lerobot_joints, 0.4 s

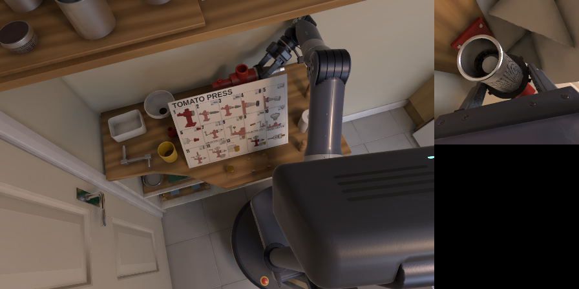R joints 16 63 44 -135 -109 89, 593 0 165, -30 79 -53, -87 0 49, 76. Torso joints 570. Base. Camera -21 281 974, 41 -4 -91, -25 -97 -7
{"j1.pos": 16.4, "j2.pos": 63.3, "j3.pos": 44.4, "j4.pos": -134.6, "j5.pos": -108.9, "j6.pos": 88.7, "grip.pos": 69, "t1.pos": 570.3, "forward.pos": 0.0, "left.pos": 0.0, "turn_left.pos": 0.0}

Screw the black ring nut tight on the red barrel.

{"j1.pos": 17.5, "j2.pos": 55.4, "j3.pos": 57.1, "j4.pos": -133.6, "j5.pos": -95.3, "j6.pos": 70.0, "grip.pos": 87, "t1.pos": 570.3, "forward.pos": 0.0, "left.pos": 0.2, "turn_left.pos": 0.0}
